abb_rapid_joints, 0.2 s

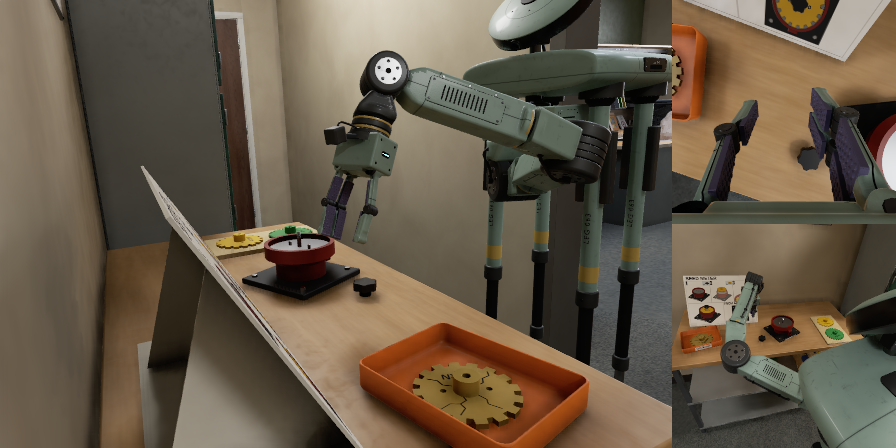R joints -56 103 70 85 -86 -93 140, 845 128 148, 40 7 -91, 16 -99 0, 52. Torso joints 524. Camera 1252 691 317, -55 -80 -22, -82 58 -5
MoveAbsJ [-55.5,103.2,69.6,84.6,-85.9,-92.9,140.5], vmax, fine, tool0;
g_MoveTo 52.3;
Set_torso [523.8];

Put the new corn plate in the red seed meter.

MoveAbsJ [-52.1,103.9,69.3,87.7,-86.9,-93.2,138.1], vmax, fine, tool0;
Set_torso [522.7];
